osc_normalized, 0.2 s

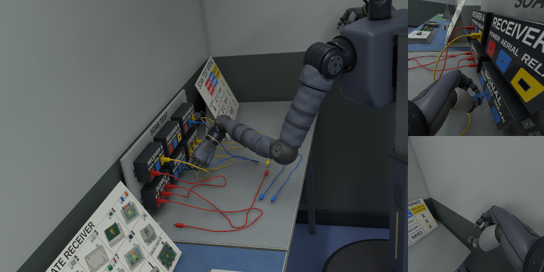R 534 -277 383, 41 52 -75, 89 -40 21, 13, tips 15 27 124, 15 66 126, 6 44 74, -10 40 66, -22 39 59. L 434 617 61, 46 49 -74, 73 -68 1, 0, tips 16 -37 124, 18 -58 125, 6 -45 63, -10 -43 56, -22 -42 51. Base. Camera -1081 1211 953, 82 -37 -43, -47 -87 -15

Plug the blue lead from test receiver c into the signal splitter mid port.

[0.000, 0.000, 0.000, 0.000, 0.000, 0.000, 0.73, 0.000, 0.000, 0.000, 0.000, 0.000, 0.000, 0.000, 0.000, 0.000, 0.000, 0.000, 0.000, 0.000, 0.000, 0.000, 0.017, 0.014, 0.000, -0.015, -0.002, 0.020, 1.00, 0.000, 0.000, 0.000, 0.000, 0.000, 0.000, 0.000, 0.000, 0.000, 0.000, 0.000, 0.000, 0.000, 0.000, 0.000, 0.000, 0.000, 0.000]
